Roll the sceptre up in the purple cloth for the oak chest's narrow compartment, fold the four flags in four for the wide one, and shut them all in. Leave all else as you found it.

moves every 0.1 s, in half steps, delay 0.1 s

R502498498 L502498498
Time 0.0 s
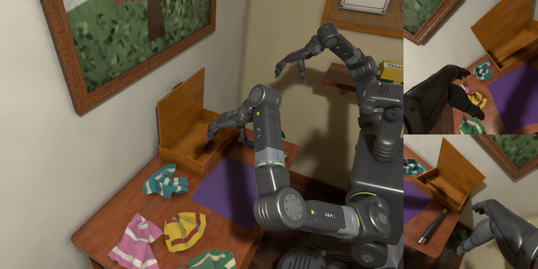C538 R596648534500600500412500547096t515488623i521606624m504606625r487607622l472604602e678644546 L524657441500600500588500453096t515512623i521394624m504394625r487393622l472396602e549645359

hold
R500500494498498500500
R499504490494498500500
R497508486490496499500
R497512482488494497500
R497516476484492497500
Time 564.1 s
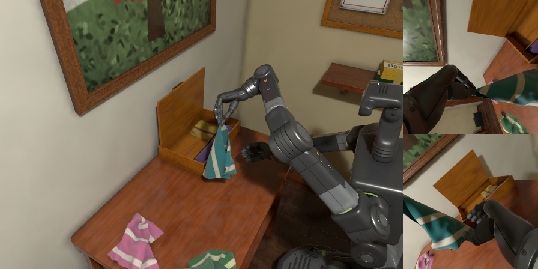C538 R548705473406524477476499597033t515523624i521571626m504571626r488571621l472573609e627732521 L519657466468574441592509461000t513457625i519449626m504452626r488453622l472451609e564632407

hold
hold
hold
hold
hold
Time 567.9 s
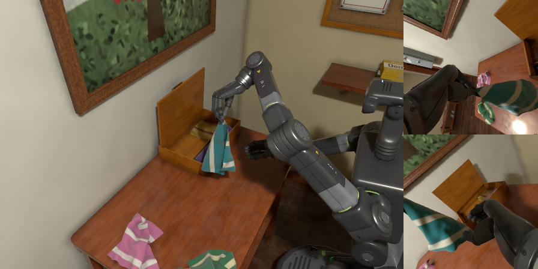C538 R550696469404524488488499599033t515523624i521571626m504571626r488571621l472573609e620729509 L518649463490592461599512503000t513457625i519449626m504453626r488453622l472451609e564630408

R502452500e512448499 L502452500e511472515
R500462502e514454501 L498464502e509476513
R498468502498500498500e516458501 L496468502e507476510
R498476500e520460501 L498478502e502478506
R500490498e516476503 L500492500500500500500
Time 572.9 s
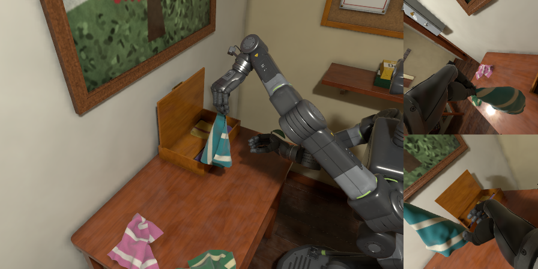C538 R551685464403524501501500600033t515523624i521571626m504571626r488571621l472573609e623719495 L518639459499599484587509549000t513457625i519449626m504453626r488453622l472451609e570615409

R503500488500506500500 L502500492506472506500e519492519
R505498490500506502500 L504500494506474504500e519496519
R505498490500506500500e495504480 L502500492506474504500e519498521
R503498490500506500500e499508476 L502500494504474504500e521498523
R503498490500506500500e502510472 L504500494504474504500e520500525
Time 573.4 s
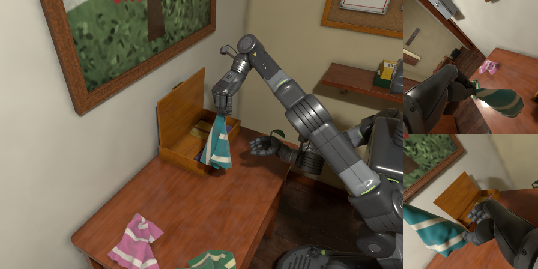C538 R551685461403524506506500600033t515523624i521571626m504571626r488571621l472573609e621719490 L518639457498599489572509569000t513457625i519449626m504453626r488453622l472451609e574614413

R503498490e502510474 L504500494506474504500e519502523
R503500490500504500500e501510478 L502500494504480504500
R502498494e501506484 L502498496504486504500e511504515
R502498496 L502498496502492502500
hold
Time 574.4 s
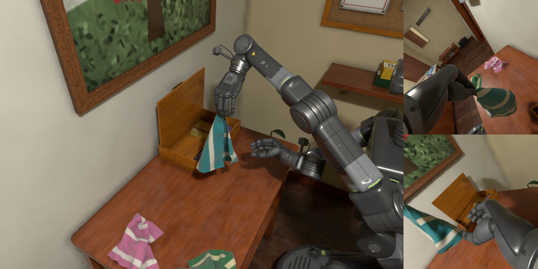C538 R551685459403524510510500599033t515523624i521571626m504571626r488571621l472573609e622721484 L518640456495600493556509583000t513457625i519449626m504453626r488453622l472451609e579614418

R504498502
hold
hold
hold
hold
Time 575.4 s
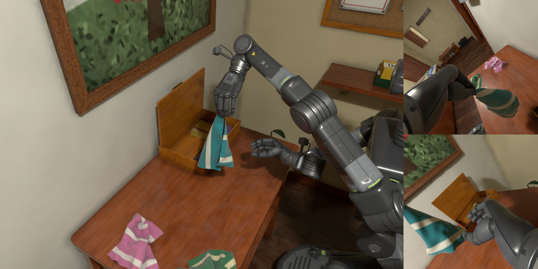C538 R552685459403524510510500599033t515523624i521571626m504571626r488571621l472573609e622721484 L518640456496600493556509582000t513457625i519449626m504453626r488453622l472451609e579614418

hold
hold
hold
hold
hold
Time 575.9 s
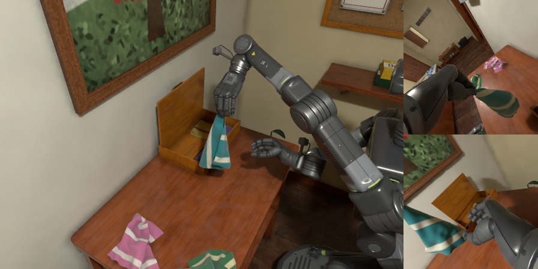C538 R552685459403524510510500599033t515523624i521571626m504571626r488571621l472573609e622721484 L518640456496600493556509582000t513457625i519449626m504453626r488453622l472451609e579614418

hold
hold
hold
hold
hold
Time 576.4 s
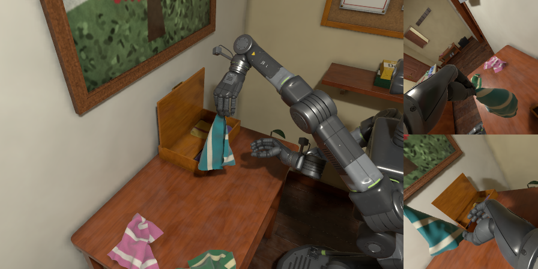C538 R552685459403524510510500599033t515523624i521571626m504571626r488571621l472573609e622721484 L518640456496600493556509582000t513457625i519449626m504453626r488453622l472451609e579614418

hold
hold
hold
hold
hold
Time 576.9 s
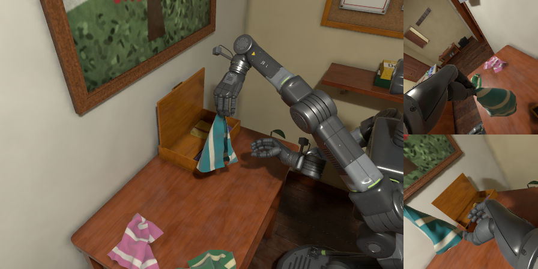C538 R552685459403524510510500599033t515523624i521571626m504571626r488571621l472573609e622721484 L518640456496600493556509582000t513457625i519449626m504453626r488453622l472451609e579614418

hold
hold
hold
hold
hold
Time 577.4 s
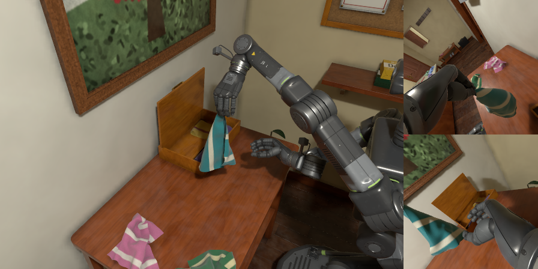C538 R552685459403524510510500599033t515523624i521571626m504571626r488571621l472573609e622721484 L518640456496600493556509582000t513457625i519449626m504453626r488453622l472451609e579614418

hold
hold
hold
hold
hold
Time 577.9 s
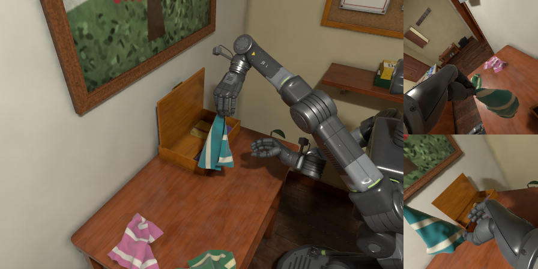C538 R552685459403524510510500599033t515523624i521571626m504571626r488571621l472573609e622721484 L518640456496600493556509582000t513457625i519449626m504453626r488453622l472451609e579614418

hold
hold
hold
hold
hold
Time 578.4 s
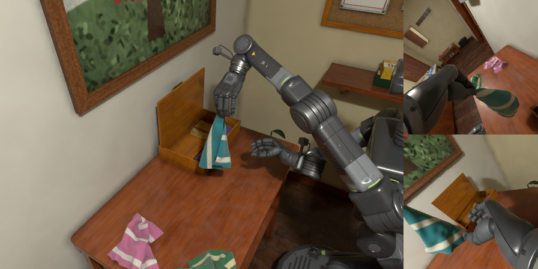C538 R552685459403524510510500599033t515523624i521571626m504571626r488571621l472573609e622721484 L518640456496600493556509582000t513457625i519449626m504453626r488453622l472451609e579614418

hold
hold
hold
hold
hold
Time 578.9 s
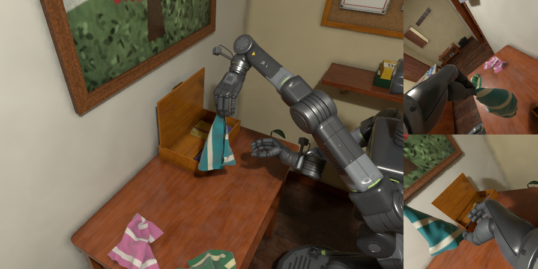C538 R552685459403524510510500599033t515523624i521571626m504571626r488571621l472573609e622721484 L518640456496600493556509582000t513457625i519449626m504453626r488453622l472451609e579614418

hold
hold
hold
hold
hold
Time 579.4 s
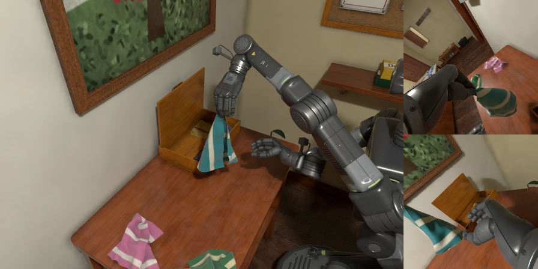C538 R552685459403524510510500599033t515523624i521571626m504571626r488571621l472573609e622721484 L518640456496600493556509582000t513457625i519449626m504453626r488453622l472451609e579614418

hold
hold
hold
hold
hold
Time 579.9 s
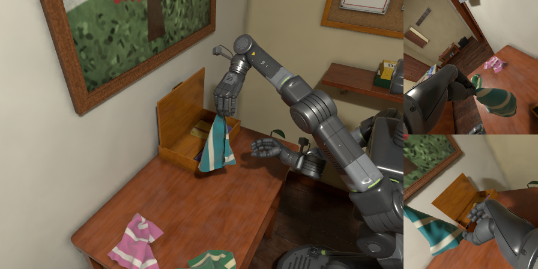C538 R552685459403524510510500599033t515523624i521571626m504571626r488571621l472573609e622721484 L518640456496600493556509582000t513457625i519449626m504453626r488453622l472451609e579614418

hold
hold
hold
hold
hold
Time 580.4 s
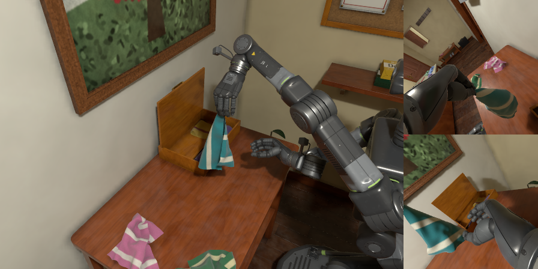C538 R552685459403524510510500599033t515523624i521571626m504571626r488571621l472573609e622721484 L518640456496600493556509582000t513457625i519449626m504453626r488453622l472451609e579614418

R507498510500494498500e505498520 L504498500500502500500
R515498523500488494500e509496543 L504496500500508500500
R522496539503480490500e518494567 L506496498500512500500
R527496548503474488500e531498578 L508494498500516500500e494478468
R531496552501472486500e543502579 L506494498500518500500e492480465
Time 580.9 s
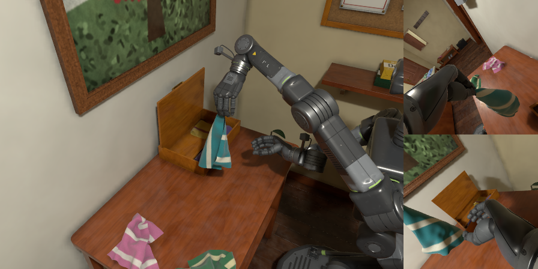C538 R554685464404528502502499600033t515523624i521571626m504571626r488571621l472573609e624721492 L518640456495600493560509579000t513457625i519449626m504453626r488453622l472451609e579611416

R531496552501470484500e550504573 L506494498500518500500
R531496552501470486500e554502573 L510494497500518500500e494482468
R529496552503470486500 L514494495502518500500e492482461
R525496550505474482500 L516494495502522500500
R521496545509476481500 L518494495500526500500
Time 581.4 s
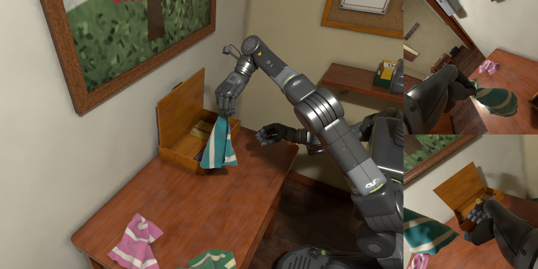C538 R561685477411540477475500597033t515523624i521571626m504571626r488571621l472573609e637721512 L520639456494600494572508568000t513457625i519449626m504453626r488453622l472451609e577606407

R519496543511478479500 L520494493500528500500
R517498543513480479500 L523494491500530500500
R516498541513480479500 L525494491500530500500
R516500541513480477500e531464550 L527496492500530500500
R516500541513480477500 L527496492502530500500
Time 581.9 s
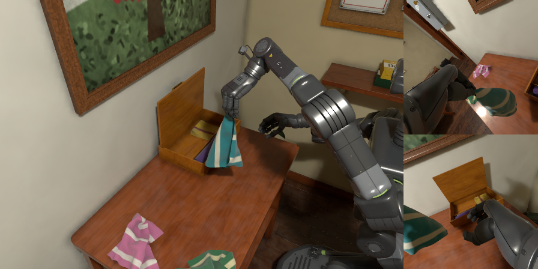C538 R567686488427559466456497590033t515523624i521571626m504571626r488571621l472573609e646715526 L525638455492600495587509548000t513457625i519450625m504453626r488453622l472451609e578600395

R515498543511480477500 L527494492502530498500e487498451
R515500543511478477500 L527494490500530498500e485502455
R515500543513478479500 L525494489500530500500
R516500539515480479500 L527494492500528500500
R516500537515482479500 L529494492500528500500
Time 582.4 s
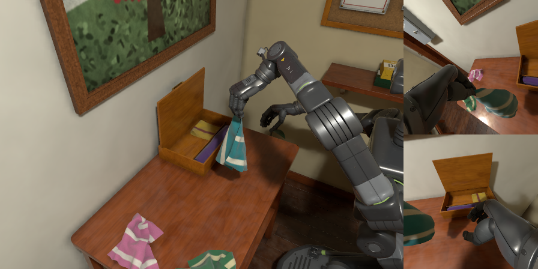C538 R571687500448576461438498579033t515523624i521571626m504571626r488571621l472573609e654706537 L532637453492600498597509522000t512457625i519450625m504452626r488453622l472451609e576599382

R512500535517482481500 L529494492500526500500
R510502533521484481500 L529496492500524500500
R510502531523484481500 L529496492500522498500
R510502531523484481500 L529494492500522498500
R510504531523484483500 L529494492500522500500
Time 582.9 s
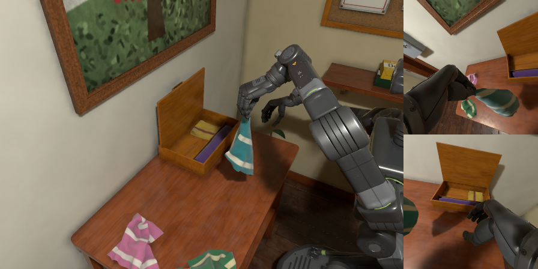C538 R575689510469590469426498568033t515523624i521571626m504571626r488571621l472573609e657698542 L539636452491600500600509499000t512457625i519450625m504452626r488453622l472451609e575598373

R508504531523484483500 L529496492500522500500
R508504529523484483500 L529496492500522500500
R510504529523486483500 L529496492502522500500e504500472
R510506529523486481500 L531496492502522500500
R510506529523484481500 L529494492500522498500
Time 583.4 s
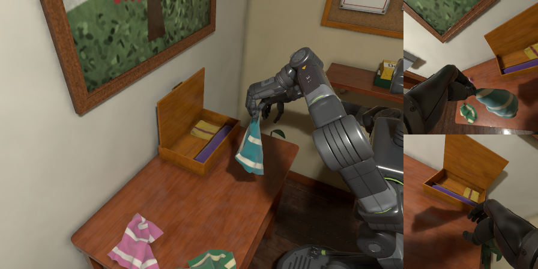C538 R578691519488598486417498556033t515523624i521571626m504571626r488571621l472573609e658691545 L546636451491600501597509479000t512457625i519450625m504452627r488453622l472451609e575599365

R509504525519486485500 L522496493500518498500
R507502516513490491500 L516498495500512500500
R504500506506496496500 L510498497
L504496496500502500500
R500498498502500500500
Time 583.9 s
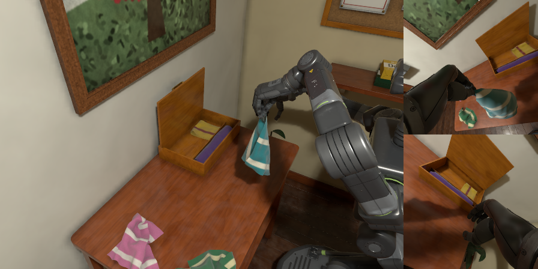C538 R580692526500600499412500547033t515523624i521571626m504571626r488571621l472573609e659688547 L552635450492600503594509466000t512457625i519451625m503451627r488453622l472451609e575600361

L500498498
hold
hold
hold
R500496496 L500500496
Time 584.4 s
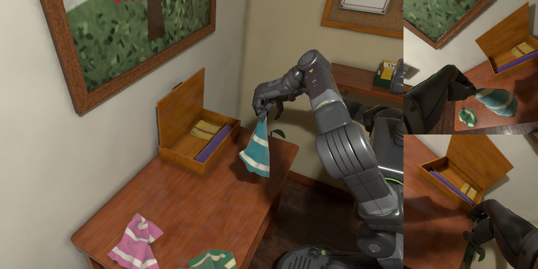C538 R580692526500600500412500547033t515523624i521571626m504571626r488571621l472573609e659688547 L552635450492600503594508466000t512457625i519451625m503451627r488453622l472451609e575600361

hold
R500498496
hold
hold
R502500498 L500500498e492508502
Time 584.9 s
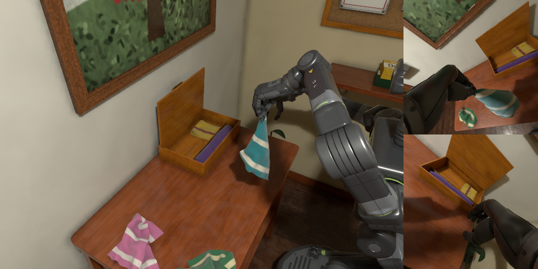C538 R580692525500600500412500547033t515523624i521571626m504571626r488571621l472573609e658688547 L551635450492600503594508466000t512457625i519450625m503451627r488453622l472451609e575600361

R500512498e494518500 L500512500e463540510
R498532498e488544499 L498532500e435580520
R498550500498500498500e484564499 L494550500498502498500e424604525
R498556500e486568499 L494556500e430610530
R500550500e486564501 L498552498500500500500e440600530
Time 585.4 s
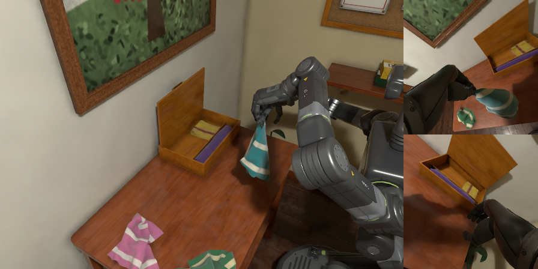C538 R580699525500600499412500547033t515523624i521571626m504571626r488571621l472573609e657696546 L551642450493600502594508466000t512457625i519451625m503451627r488453622l472451609e564614364

R502542498e486560503 L504544496e450592533
R504532496e480554503 L508534496e458586537
R504518496502500502500e474546504 L508520496e463578542
R502502496e480524503 L506504494500500502500e476552535
hold
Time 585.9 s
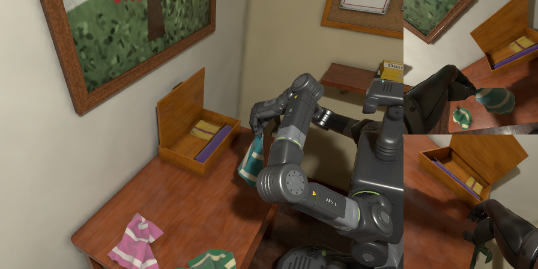C538 R580710525500600499412500547033t515523624i521571626m504571626r488571621l472573609e652712547 L551653450493600503594508466000t512457625i519451625m503451627r488453622l472451609e551639373

hold
R504500496
hold
hold
hold
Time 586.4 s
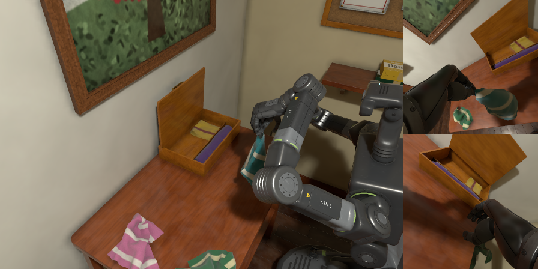C538 R580709525499600500412500547033t515523624i521571626m504571626r488571621l472573609e651712547 L552653450492600503594509466000t512457625i519451625m503451627r488453622l472451609e549641375

hold
hold
hold
hold
hold
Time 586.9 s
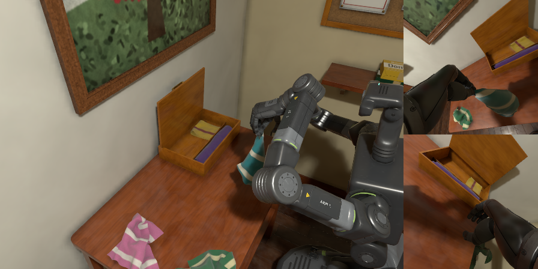C538 R580710525500600500412500547033t515523624i521571626m504571626r488571621l472573609e651712547 L552653450492600503594509466000t512457625i519451625m503451627r488453622l472451609e549641375

hold
hold
hold
hold
hold
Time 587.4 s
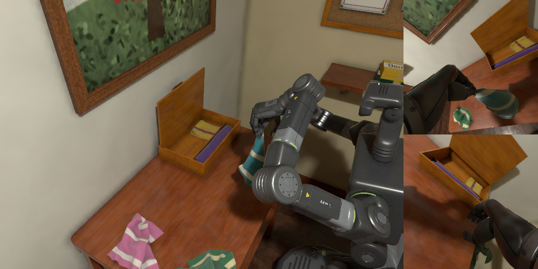C538 R580710525500600500412500547033t515523624i521571626m504571626r488571621l472573609e651712547 L551653450492600503594509466000t512457625i519451625m503451627r488453622l472451609e549641375

hold
hold
hold
hold
hold
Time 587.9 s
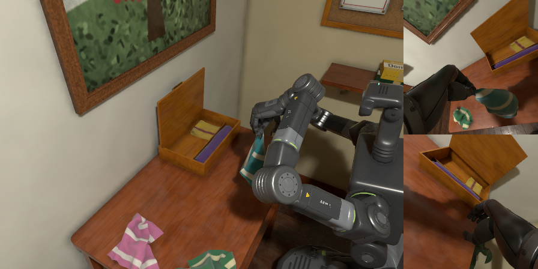C538 R580710525500600500412500547033t515523624i521571626m504571626r488571621l472573609e651712547 L551653450492600503594509466000t512457625i519451625m503451627r488453622l472451609e549641375

hold
hold
hold
hold
hold
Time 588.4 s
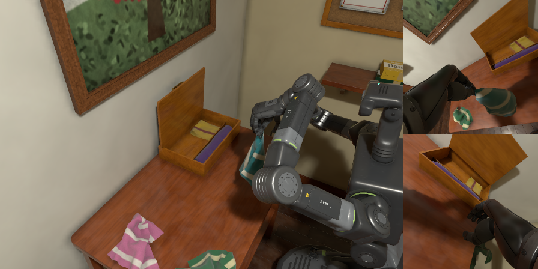C538 R580710525500600500412500547033t515523624i521571626m504571626r488571621l472573609e651712547 L551653450492600503594509466000t512457625i519451625m503451627r488453622l472451609e549641375

hold
hold
hold
hold
hold
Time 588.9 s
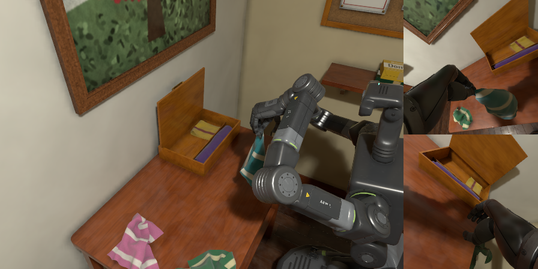C538 R580710525500600500412500547033t515523624i521571626m504571626r488571621l472573609e651712547 L551653450492600503594509466000t512457625i519451625m503451627r488453622l472451609e549641375

hold
hold
hold
hold
hold
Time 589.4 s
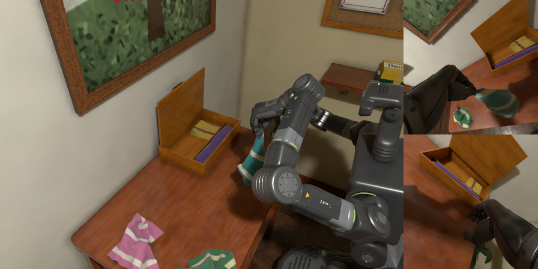C538 R580710525500600500412500547033t515523624i521571626m504571626r488571621l472573609e651712547 L551653450492600503594509466000t512457625i519451625m503451627r488453622l472451609e549641375

hold
hold
hold
hold
hold
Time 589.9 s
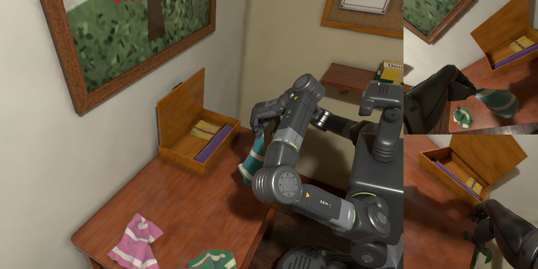C538 R580710525500600500412500547033t515523624i521571626m504571626r488571621l472573609e651712547 L551653450492600503594509466000t512457625i519451625m503451627r488453622l472451609e549641375

hold
hold
hold
hold
hold
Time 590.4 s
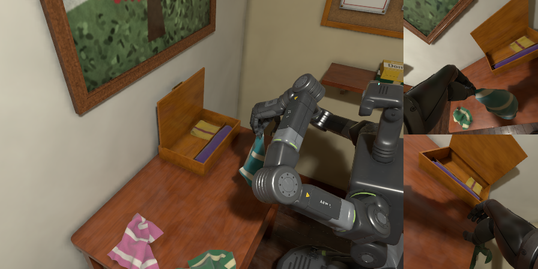C538 R580710525500600500412500547033t515523624i521571626m504571626r488571621l472573609e651712547 L551653450492600503594509466000t512457625i519451625m503451627r488453622l472451609e549641375

hold
hold
hold
hold
hold
